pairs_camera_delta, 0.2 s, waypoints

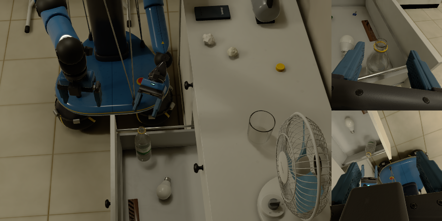R -257 -34 1488, 1 57 82, -99 -10 8, 94. L -82 3 1893, -33 93 -18, -93 -29 21, 70. Camera 2143, -1 -57 -82

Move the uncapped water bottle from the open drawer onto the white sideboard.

R: position x=+0 y=+0 z=+1 rotation rx=-0.2 ry=-0.6 rz=-0.6 | L: position x=-2 y=+13 z=+0 rotation rx=+0.1 ry=-0.8 rz=-0.3
